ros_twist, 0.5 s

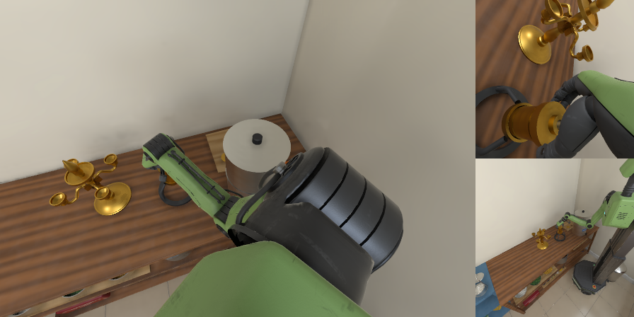R 567 -191 201, 6 -42 -91, 83 53 -19, 66, tips 15 6 125, 24 87 126, 6 86 125, -10 40 66. Base. Camera 95 -55 846, 35 -44 -83, -78 -63 0

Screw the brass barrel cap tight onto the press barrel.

twist: {linear: {x: 0.003, y: -0.004, z: 0.000}, angular: {x: 0.56, y: 0.16, z: -1.14}}
gripper: {position: 0.048}
thumb: {thumb_x: 0.002, thumb_y: 0.028, thumb_z: -0.001}
index: {index_x: -0.002, index_y: -0.009, index_z: 0.000}
middle: {middle_x: 0.000, middle_y: -0.019, middle_z: -0.002}
ring: {ring_x: 0.000, ring_y: 0.000, ring_z: -0.006}
cmd_vel: {linear: {x: 0.000, y: 0.000}, angular: {z: 0.000}}
